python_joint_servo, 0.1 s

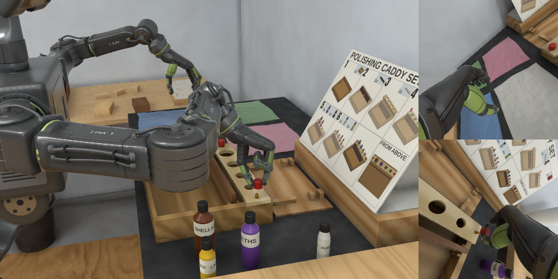R joints 89 34 -90 108 50 -93 68, 521 -146 116, -1 -27 -96, 100 -2 -1, 6, tips 15 31 124, 16 60 125, 7 44 63, -10 42 56, -22 42 51. L joints 89 87 -74 114 -101 71 -152, 440 407 189, -1 0 -100, -100 0 1, 65, tips 15 -7 124, 21 -87 125, 4 -87 125, -13 -87 122, -28 -90 109. Torso joints 374. Base. Camera 244 -988 591, 18 91 -39, 98 -21 -5
right.servo_j([1.557, 0.598, -1.564, 1.877, 0.871, -1.622, 1.188])
right.gripper.move(0.006)
right.move_thumb(0.015, 0.031, 0.124)
right.move_index(0.016, 0.060, 0.125)
right.move_middle(0.007, 0.044, 0.063)
right.move_ring(-0.010, 0.042, 0.056)
right.move_little(-0.022, 0.042, 0.051)
left.servo_j([1.554, 1.526, -1.299, 1.994, -1.761, 1.231, -2.645])
left.gripper.move(0.065)
left.move_thumb(0.015, -0.007, 0.124)
left.move_index(0.021, -0.087, 0.125)
left.move_middle(0.004, -0.087, 0.125)
left.move_ring(-0.013, -0.087, 0.122)
left.move_little(-0.028, -0.090, 0.109)
torso.move(0.374)
base.move(0.000, 0.000, 0.000)

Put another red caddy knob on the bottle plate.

right.servo_j([1.545, 0.596, -1.570, 1.879, 0.859, -1.618, 1.198])
right.gripper.move(0.000)
right.move_thumb(0.016, 0.044, 0.120)
right.move_index(0.018, 0.048, 0.121)
